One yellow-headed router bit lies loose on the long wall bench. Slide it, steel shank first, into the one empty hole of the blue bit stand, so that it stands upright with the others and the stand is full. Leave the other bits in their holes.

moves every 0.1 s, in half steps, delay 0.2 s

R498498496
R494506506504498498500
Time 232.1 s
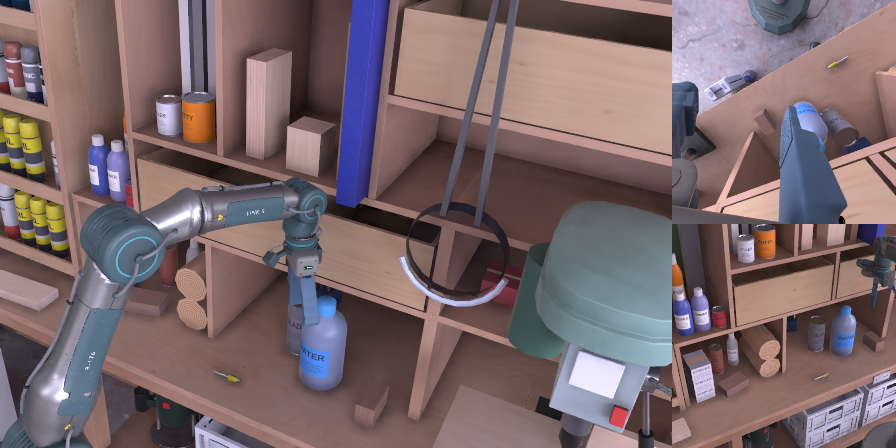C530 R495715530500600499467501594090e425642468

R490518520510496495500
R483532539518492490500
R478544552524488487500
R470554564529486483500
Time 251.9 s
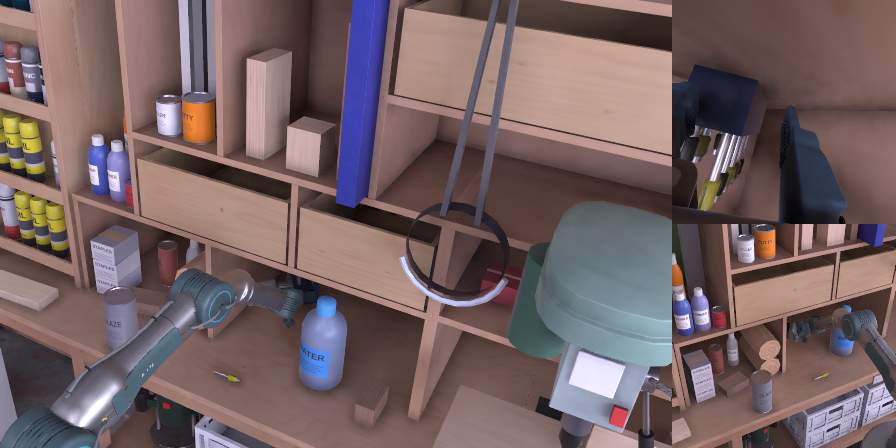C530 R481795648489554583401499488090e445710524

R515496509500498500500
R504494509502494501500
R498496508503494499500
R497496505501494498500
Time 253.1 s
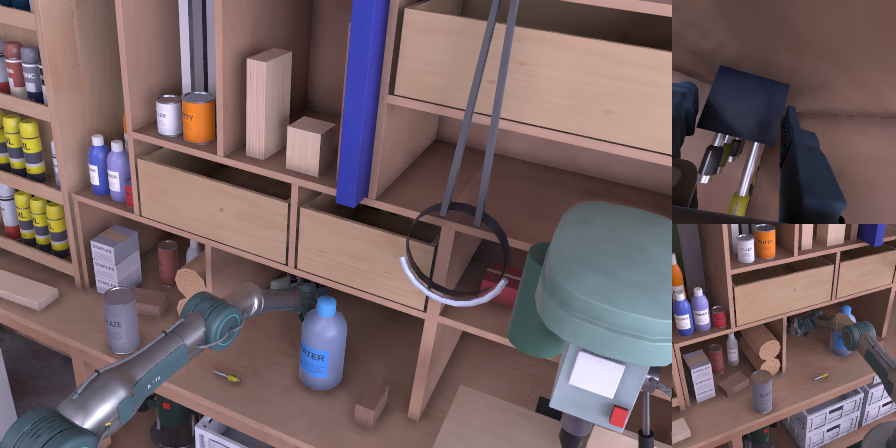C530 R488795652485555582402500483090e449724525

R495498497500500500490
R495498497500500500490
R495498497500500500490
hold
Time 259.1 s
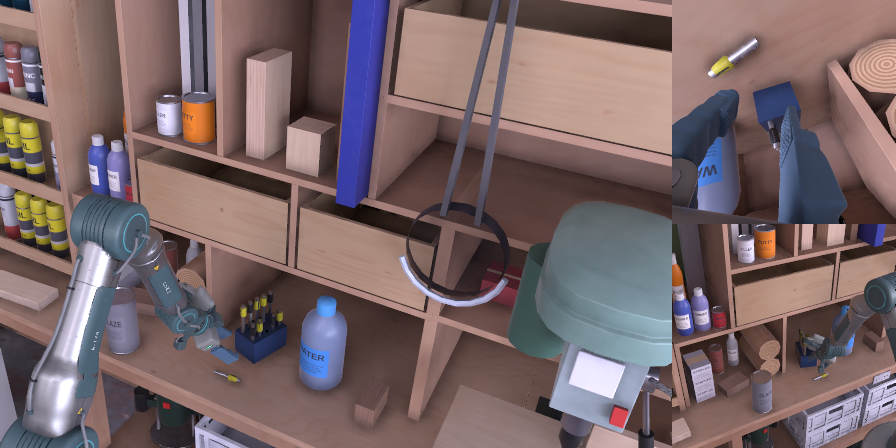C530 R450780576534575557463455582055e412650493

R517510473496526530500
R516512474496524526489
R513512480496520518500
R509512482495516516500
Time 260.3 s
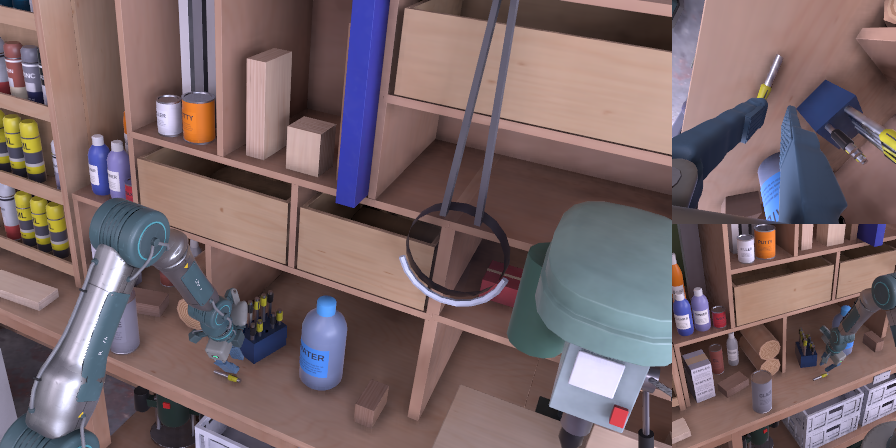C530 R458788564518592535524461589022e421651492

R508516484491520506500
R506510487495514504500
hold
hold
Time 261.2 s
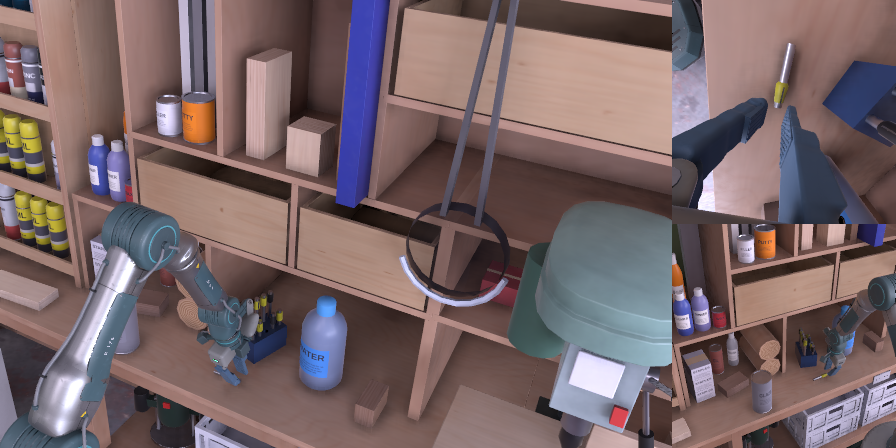C530 R461795559517596523546472584022e424655496

R497508501
R497508501498500499500
R498508499
R498510499
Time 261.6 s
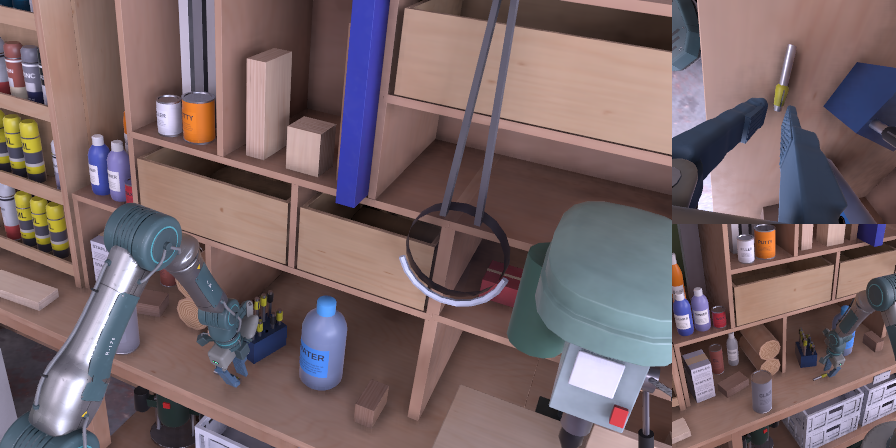C530 R461797560517596523546472584022e424656497

R498510499
R500508500
R502506501
R502506501
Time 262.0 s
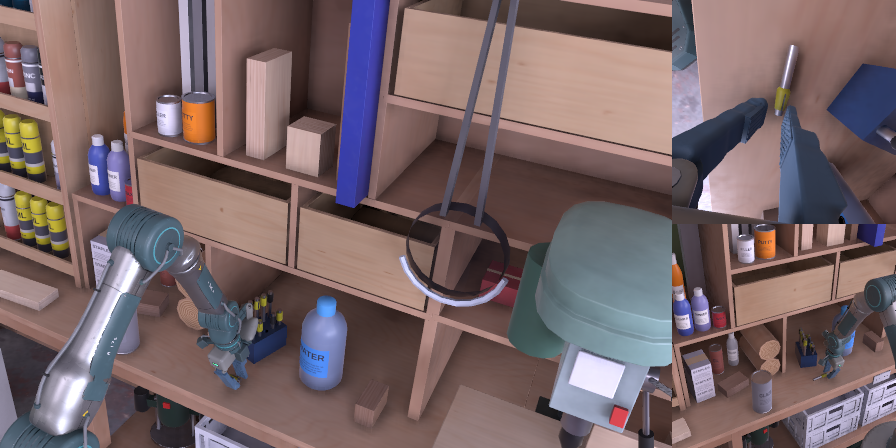C530 R461799560517596522546473585022e425658499

R500508500
R498506499
R498504499
R500502500
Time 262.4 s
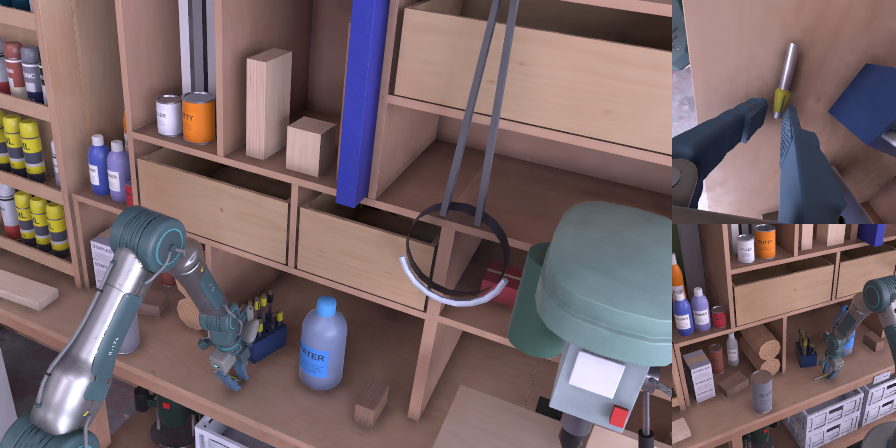C530 R462801561517596522546473585022e426659501

R501502498
R499502497
R499502497
R499496497
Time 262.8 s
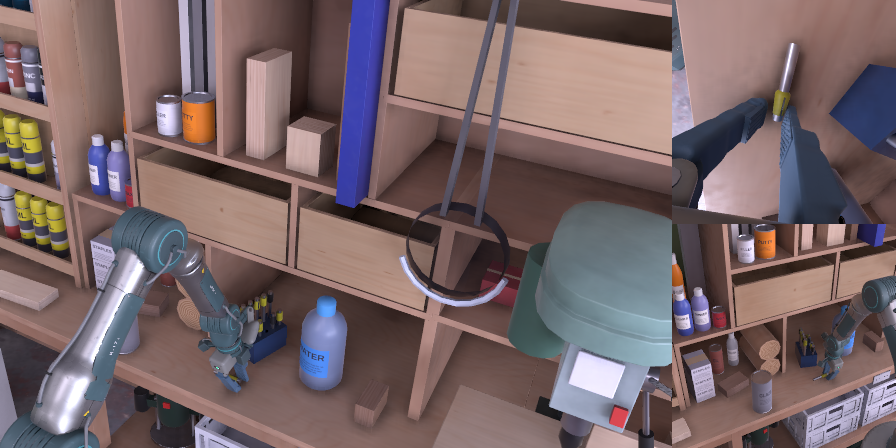C530 R462802561517596522546473585022e426660501

hold
hold
hold
hold
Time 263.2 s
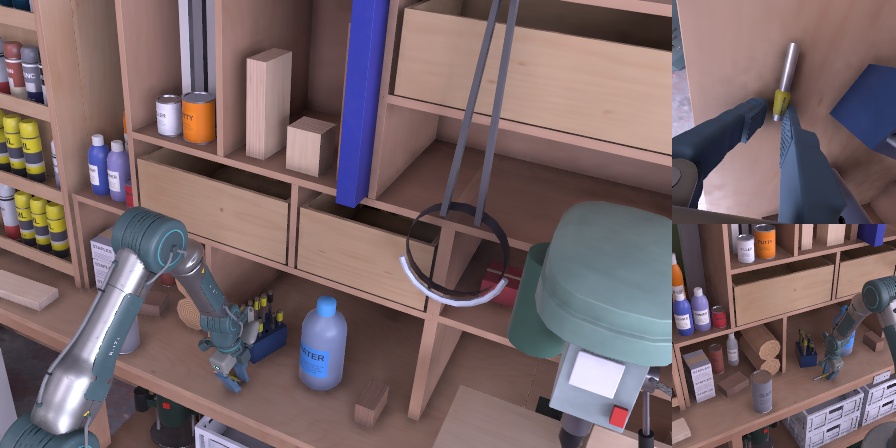C530 R462802561517596522546473585022e426660501

hold
R498500499500500500494
R498502499500500500478
hold
hold
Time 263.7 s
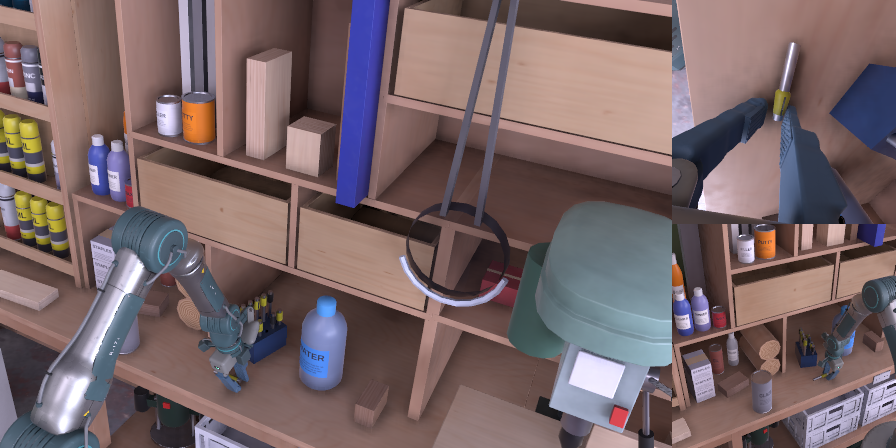C530 R462802561517596522546473585021e426660501

hold
hold
hold
R498476496
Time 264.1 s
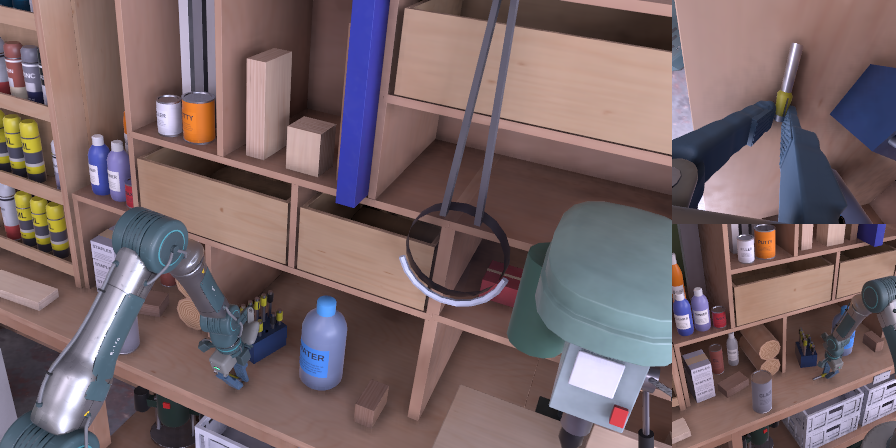C530 R462803561517596522546473585012e426660502

R499456497
R508450502506490494500
R517464506512480488500
R524474510515474483500
R527476514516474482500
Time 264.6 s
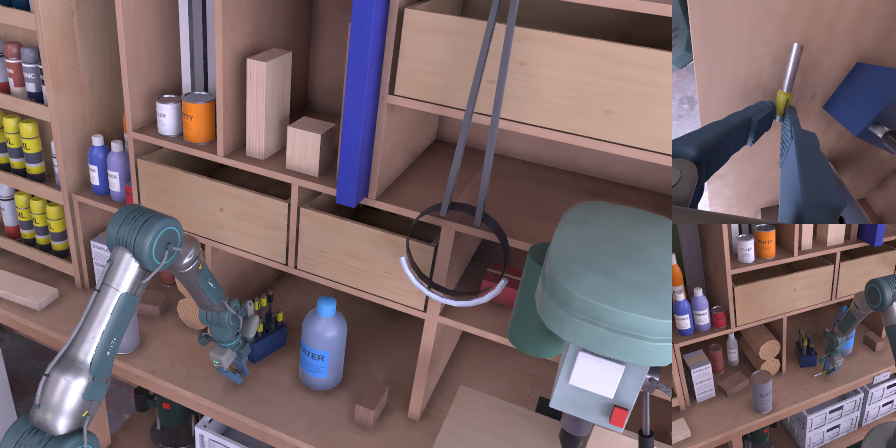C530 R462796561518596523543471585012e425657498

R525476513516472482500
R523476512517472480500
R522476511517472480500
R522476511516474477500
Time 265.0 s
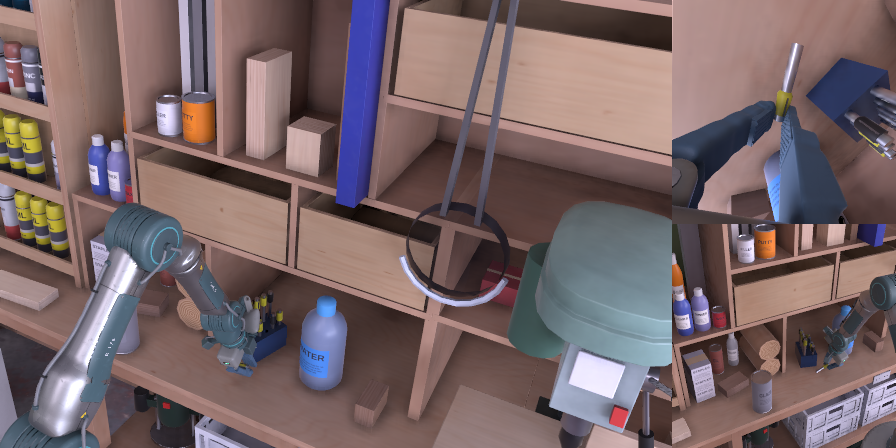C530 R467792564523590537523458588012e426655495

R520476513516474477500
R520476513516474477500
R519476512515474479500
R517476510516474477500
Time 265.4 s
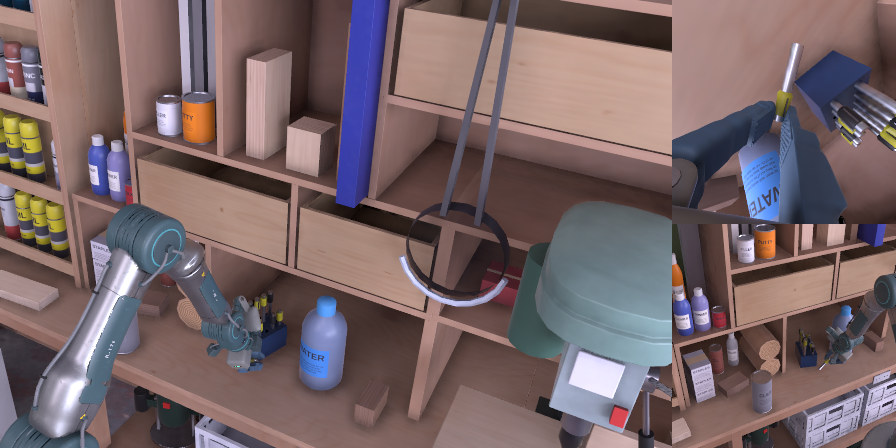C530 R472788567527581551499447585012e428654492

R516474512516474477500
R515474514516474477500
R513476513515476476500
R513476510516476474500
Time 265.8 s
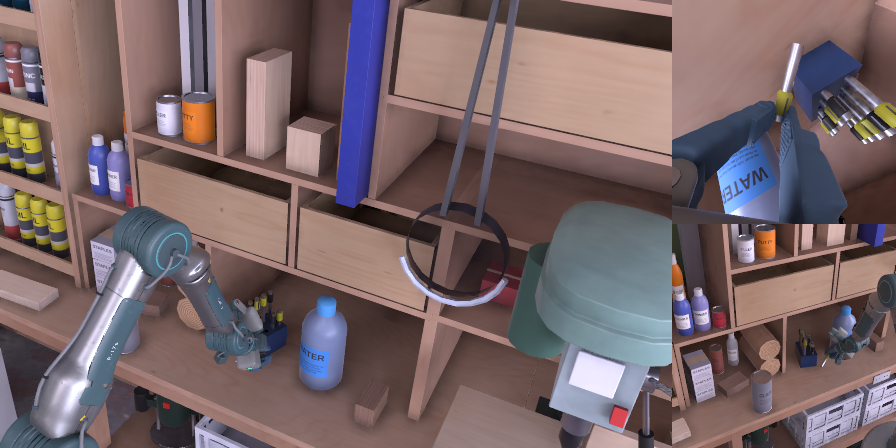C530 R476784570528571565475440576012e431655491

R513476510517476475500
R512474512517476475500
R510474511517478475500
R508474510516478474500
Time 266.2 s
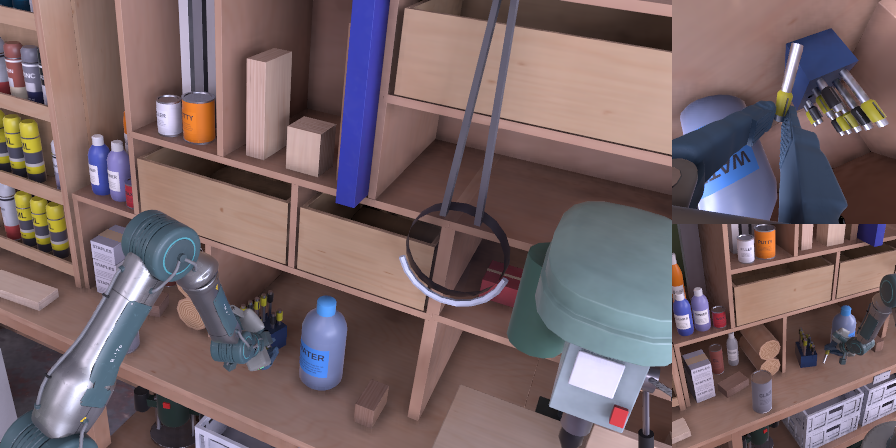C530 R479779573527558577452439563012e435656491

R505474510517478473500
R505474510518478474500
R504476509518480474500
R504476509518480474500
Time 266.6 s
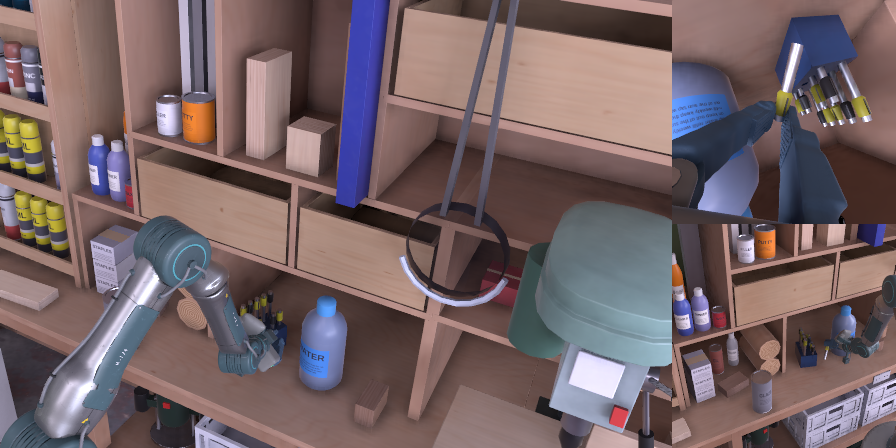C530 R481775576523545586433443547012e439659491

R502476508518480474500
R499476509518480474500
R498476508518480474500
R495478509520480475500
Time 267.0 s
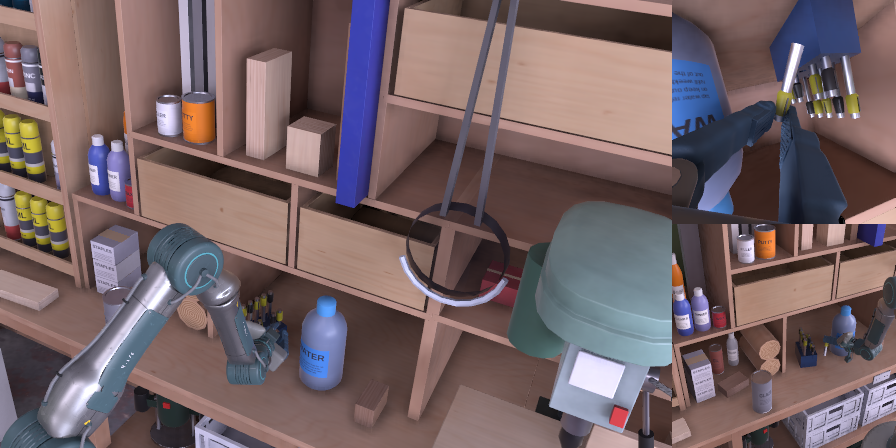C530 R482770578517530594417452530012e445663492

R495480509520482475500
R492482509521482473500
R487482511521482473500
R484484511522482476500
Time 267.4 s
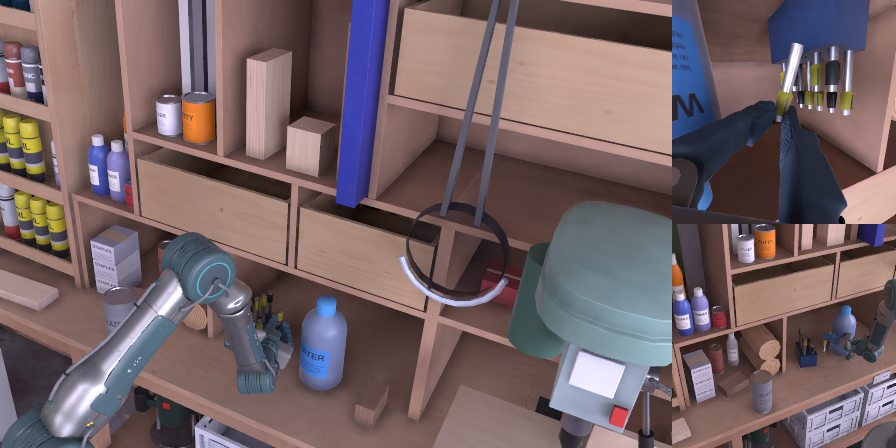C530 R481766581508515599407466513012e450669493

R485486509517484480500
R486490508515486483500
R486490508514490485500
R485494505513490487500
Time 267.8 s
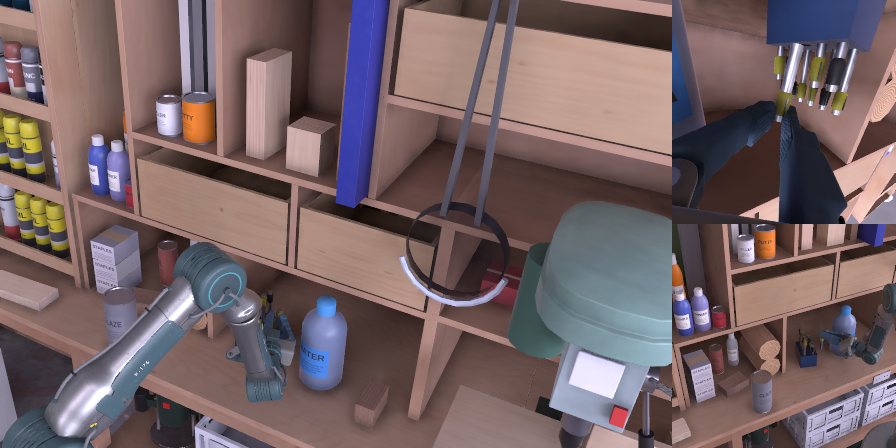C530 R479764583497501600402481498012e455675495

R488494504512492488500
R490494501508494491500
R493496500506496494500
hold
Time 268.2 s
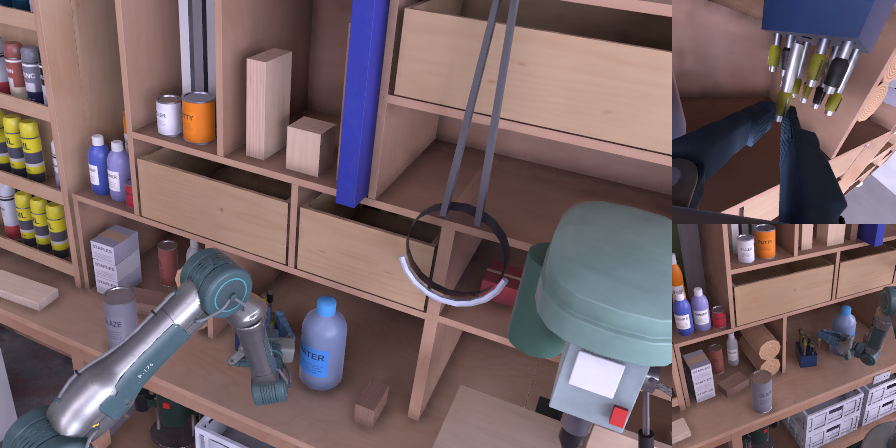C530 R476763585490493599401492489012e457679497

hold
hold
R503500507504500505500
R506502518508500510500
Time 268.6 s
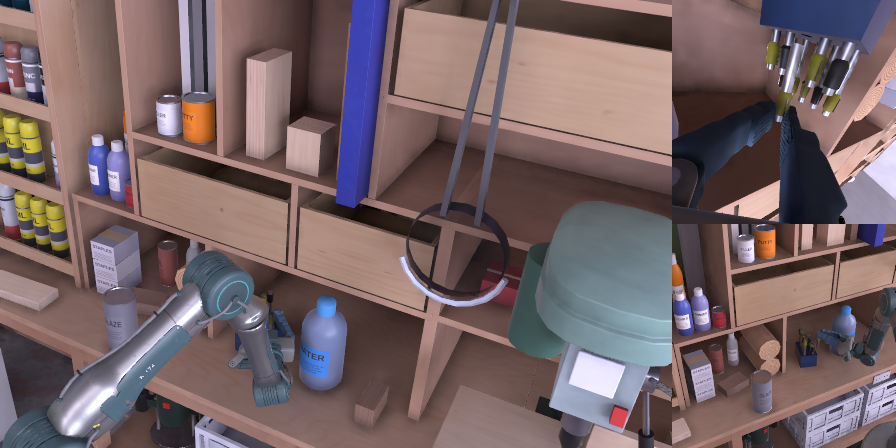C530 R476763586488490599401494487012e458681498

R503506523511502513500
R495504520512502512500
R486502515511502509500
R484502511509500508500
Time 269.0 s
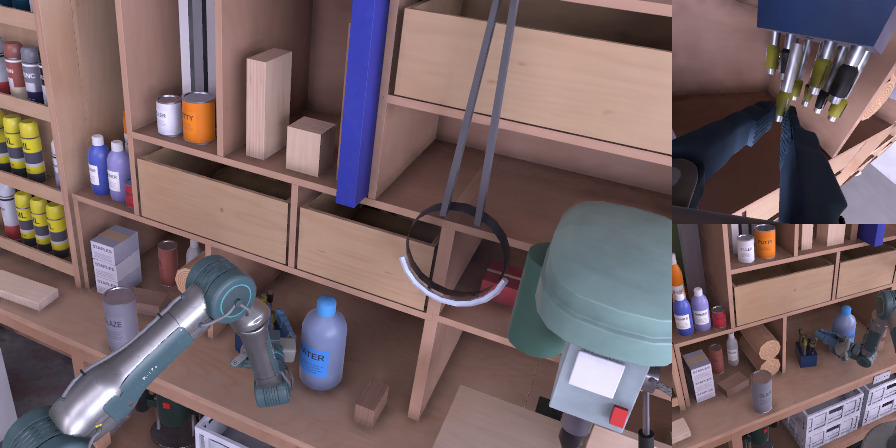C530 R476764589489485598402488487012e458685501

R488500504
hold
hold
hold
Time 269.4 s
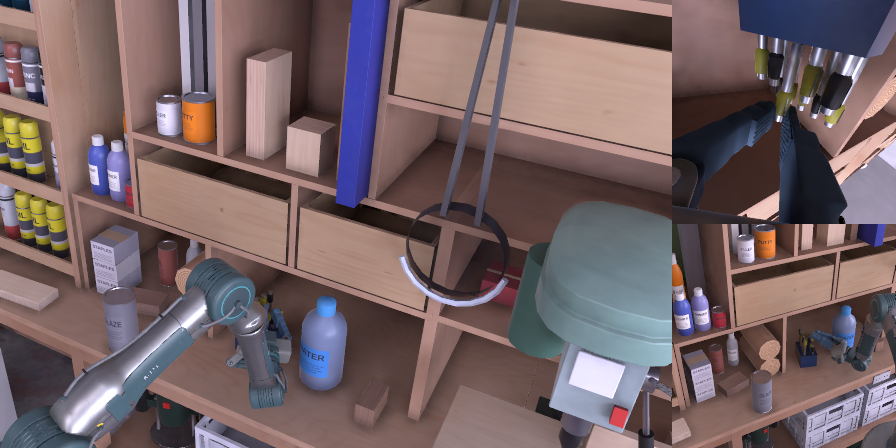C530 R474765592490479597402484487012e457689505

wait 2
R498500496
R498500496503500499500
R498500496
R499500497
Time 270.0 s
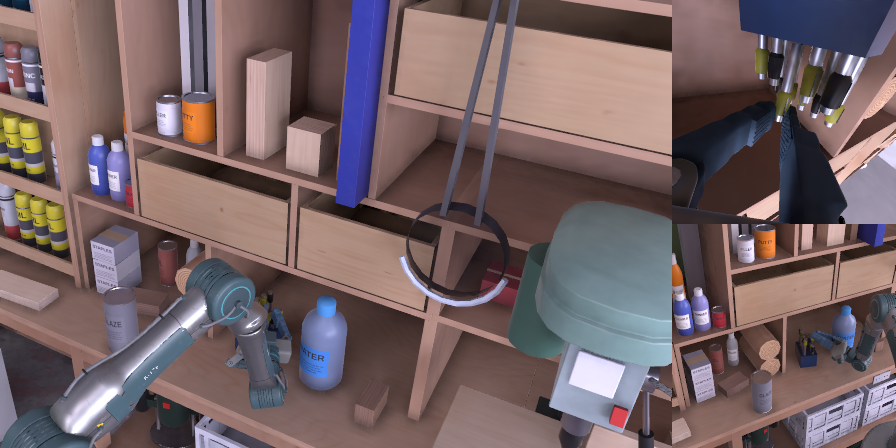C530 R474765592490479597402485487012e458689505

R500498496
R501498494
R501496494
R500498496498500499500
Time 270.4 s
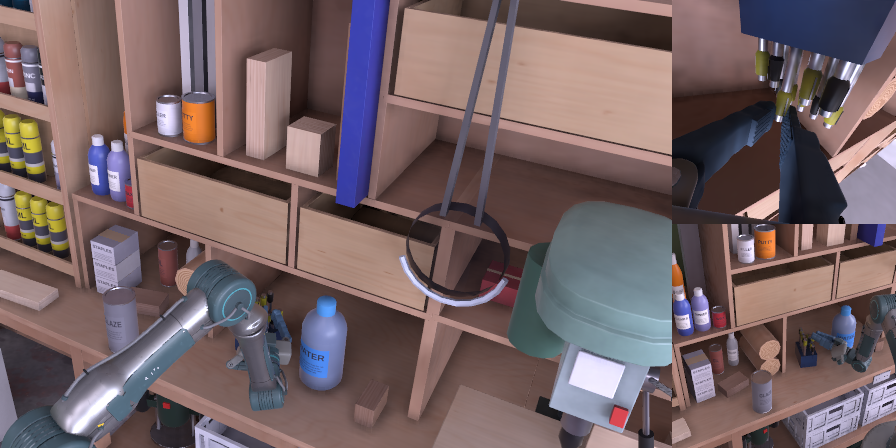C530 R474766591490478597402485487012e458691505

R498498499497500498500
R494500501493500496500
R492502505490500494500
R491502506486500492500
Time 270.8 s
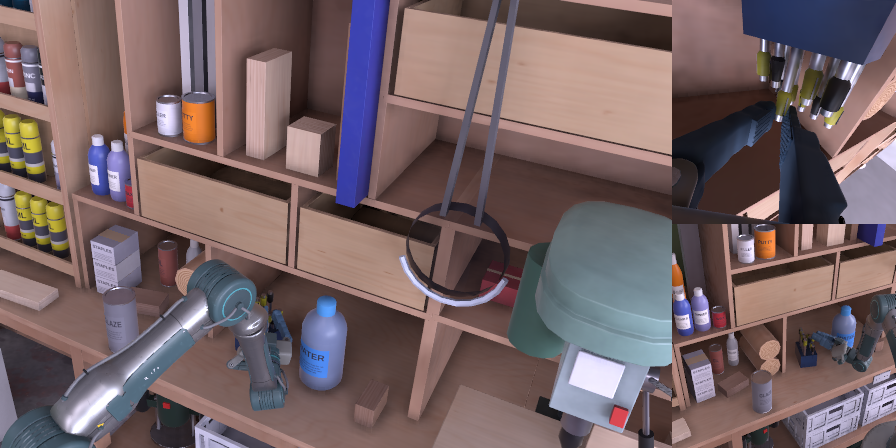C530 R475766591490480597402485487012e458690505

R491500506486500492500
R491500506486498492500
R491504506486498492500
R493504507486500492500
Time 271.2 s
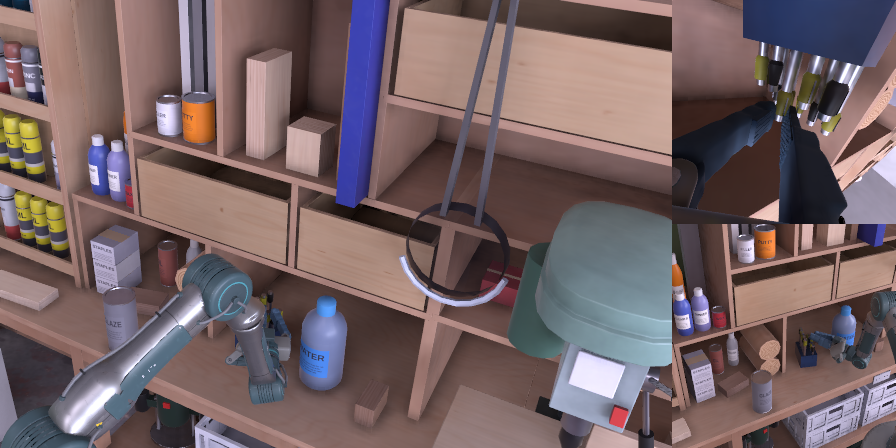C530 R473767593489489599401490488012e456686504

R494502506490500494500
R495502504492500498500
R496500502496500500500
hold
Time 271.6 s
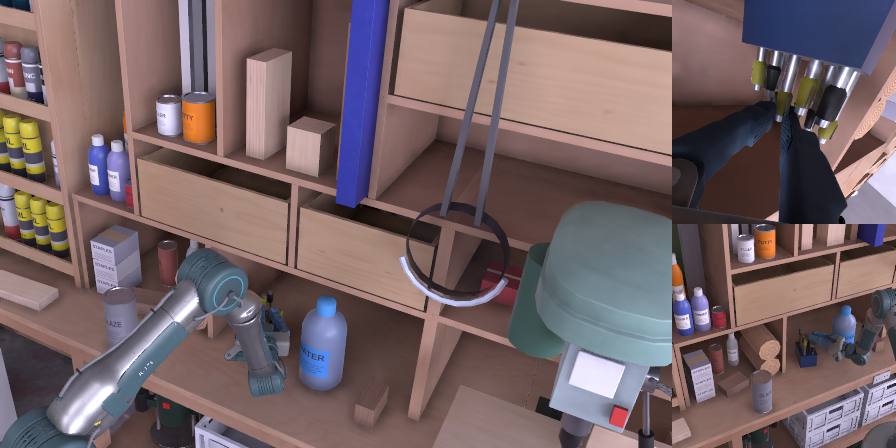C530 R472769595488498599401494488012e454683503

R498496499
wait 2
R497496498500500500510
R497496498500500500505
hold
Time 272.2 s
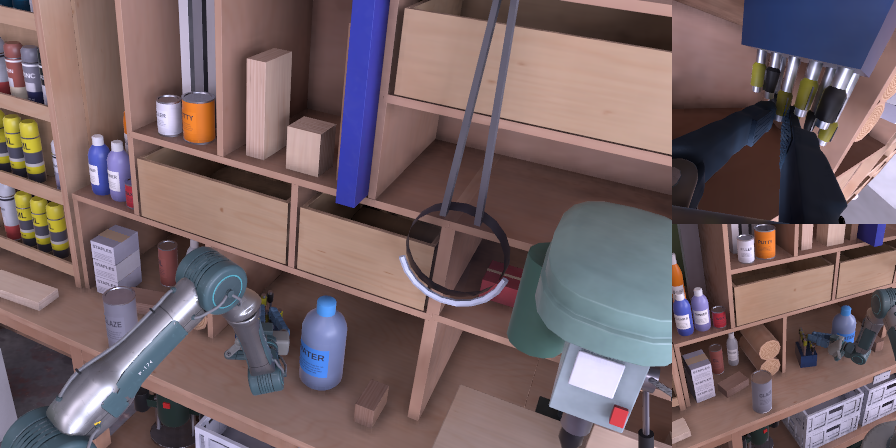C530 R472769595488500599401494488012e454682503

hold
hold
hold
hold
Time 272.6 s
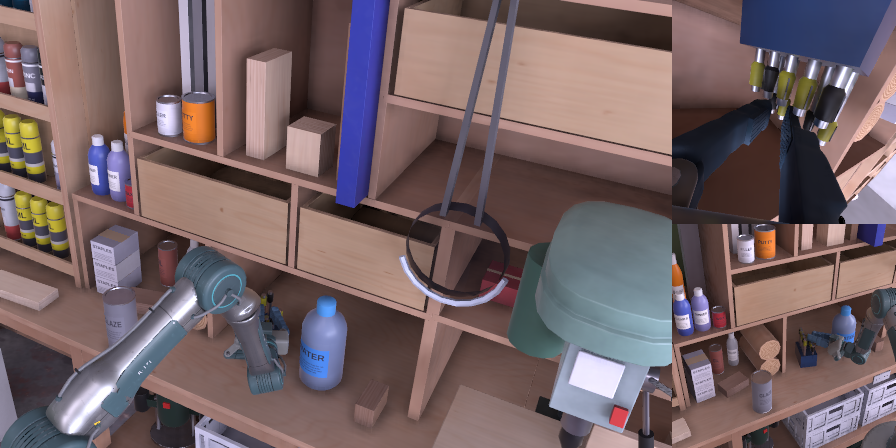C530 R472769595488500599401494488017e453682503

hold
R503484483
R508472465
R513470437
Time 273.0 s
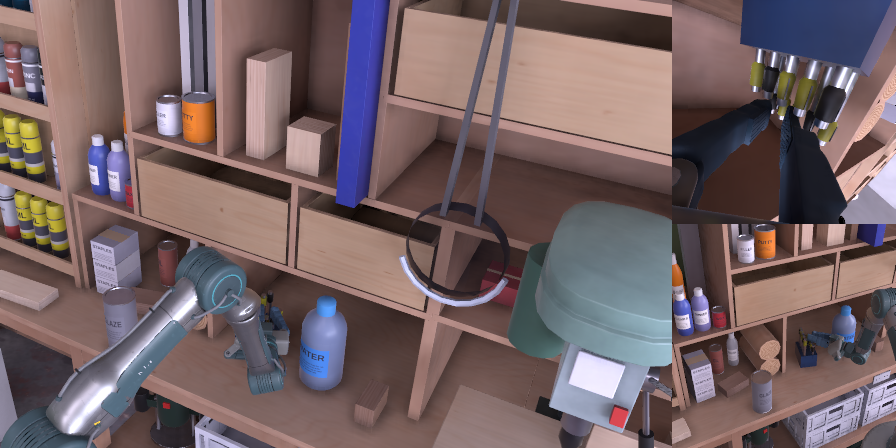C530 R472769595488500599401494488017e453682503

R511478425
R495482439496510502500
R475478464491524504504
R457484483483530504500
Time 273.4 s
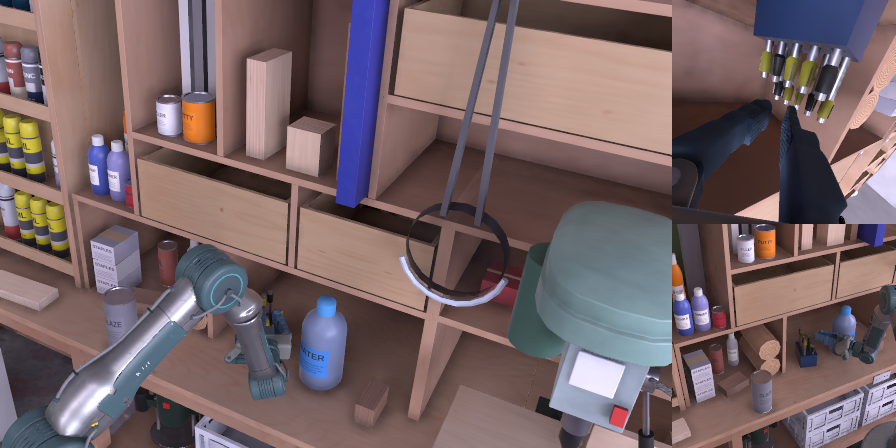C530 R474764585489500599401494489017e455676496

R452492487482532503515
R455506486481530505500
R456516487481530505513
R457528490478530505500
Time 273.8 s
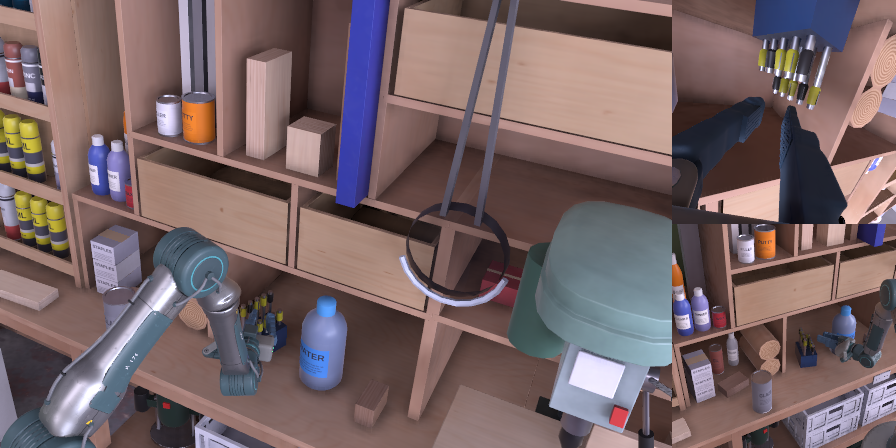C530 R468762580507509599401491508034e444665495

R456536494476530504515
R458544495476530504500
R462548498476528504515
R464554501476528504500
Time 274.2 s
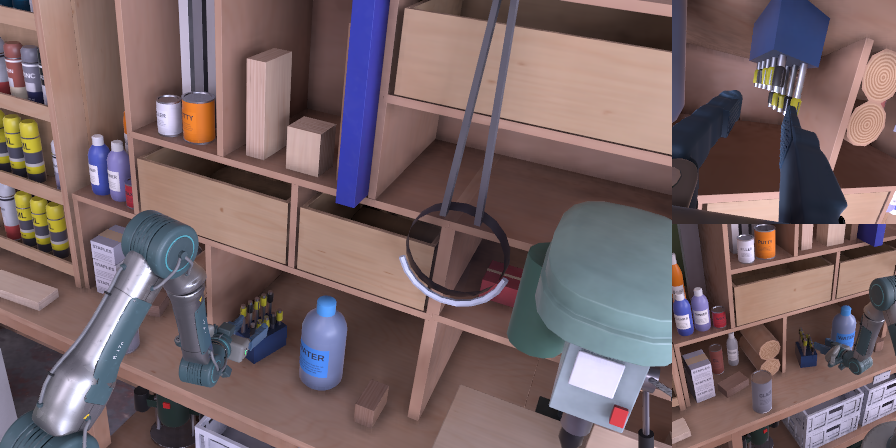C530 R459768578527525593405491530061e430660499

R468556506476528504515
R470558514478530505500
R474558519478528505500
R483554525481526505500
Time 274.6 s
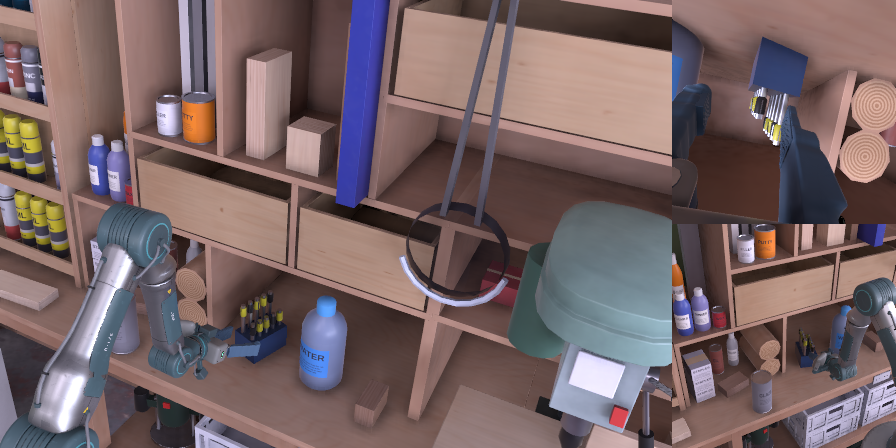C530 R452779579543540581413495549090e417661506

R490546527485522505500
R496534526490516505500
R496522521492510505500
R500508512496506502500
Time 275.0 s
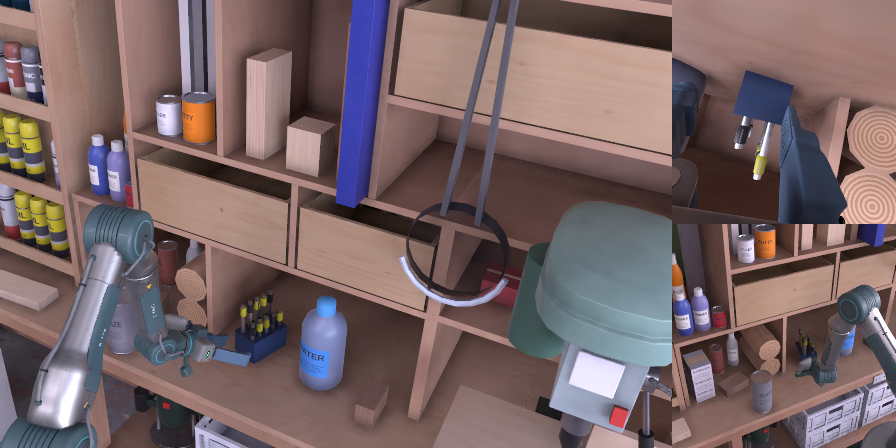C530 R449790584555551566423499564090e408666514

R499502502
hold
hold
hold
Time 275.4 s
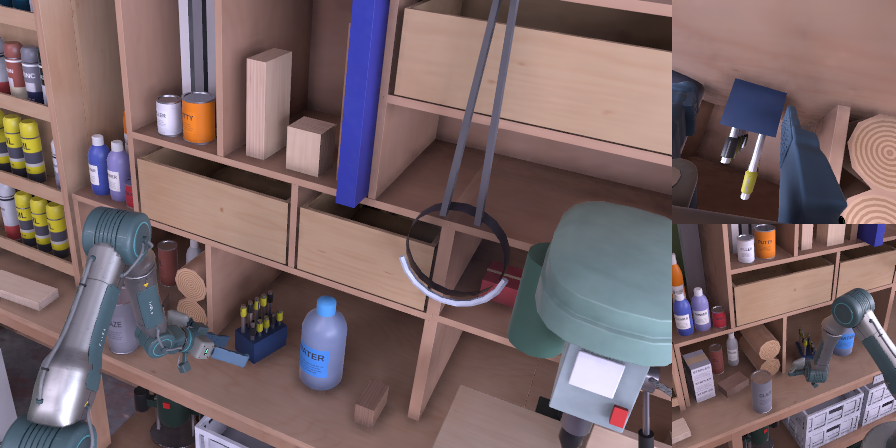C530 R449794587557554561427500568090e406669517

R511500513500502500500
R523502528500504500500
R528502534
R525500527500502500500
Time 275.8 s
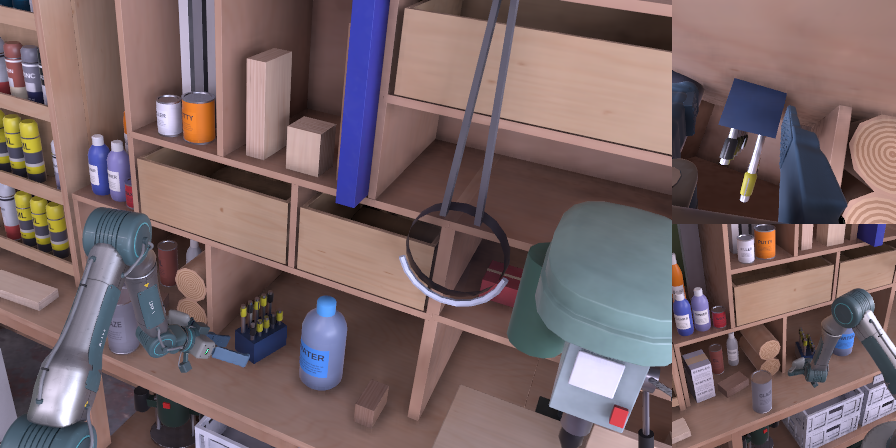C530 R450794589558554561427500569090e406669517

R523498519500502500500
R520496517
R512494512
R503496502500502500500
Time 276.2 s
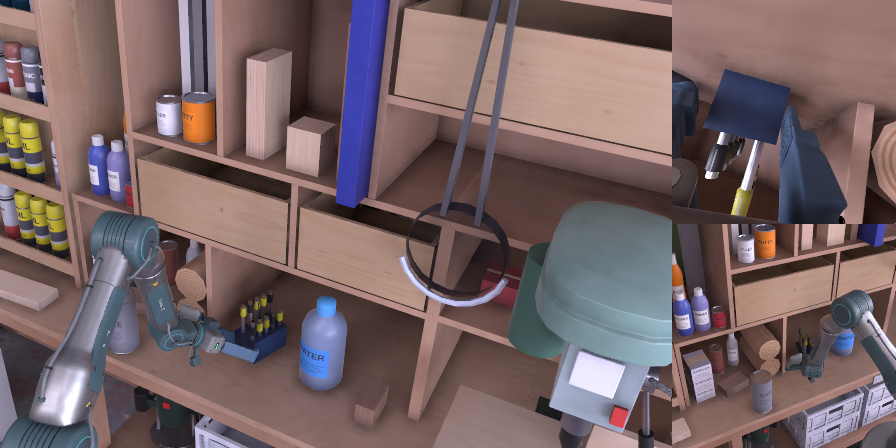C530 R455795595559555560429500570090e409672519

hold
R499496497501500498460
R499496497501500498460
R499498497500500500460
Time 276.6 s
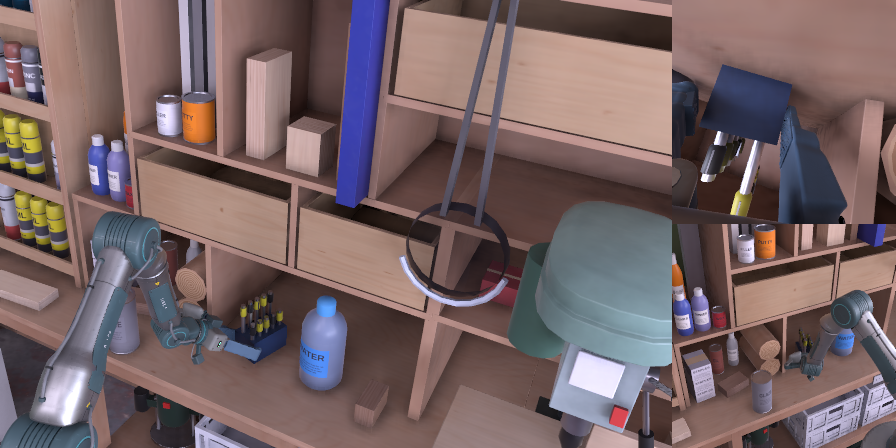C530 R456795596559555559429500571090e410673519

R498498499502500501460
R498498499502500501490
R498498499502500501490
R498498499502500501490
hold
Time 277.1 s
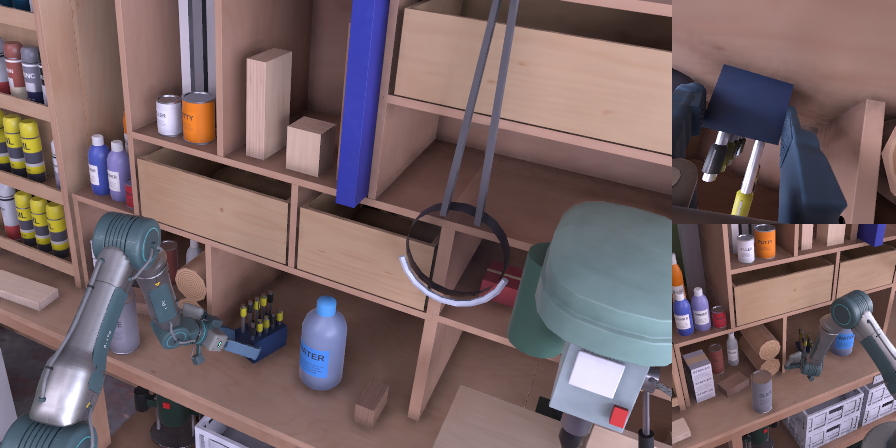C530 R457795596560554559429501571084e410673519

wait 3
R506496506502492501500
R511496513502486501500
R518496520500480500500
R521496523500478500500
R524494526500476500500
R524494526500476500500
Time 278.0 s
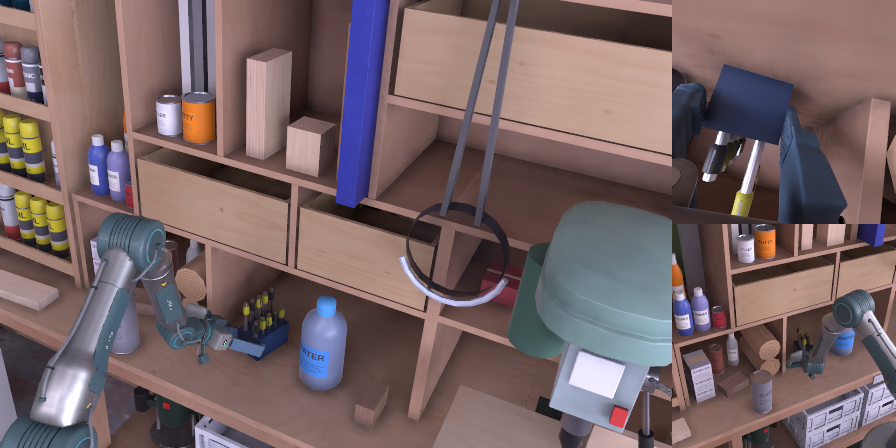C530 R458795599555554564424500565084e413673519

R525494532500476500500
R525494532502476501500
R526494535503478499500
R527494536503478499500
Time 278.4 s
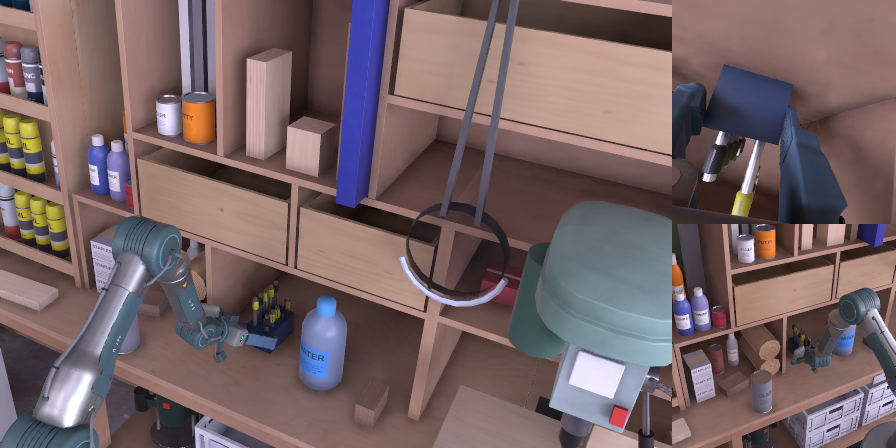C530 R463795605543555572414500551084e421674517

R530494542501478498500
R533494549501478498500
R533494553501482498500
R535494554501486498500
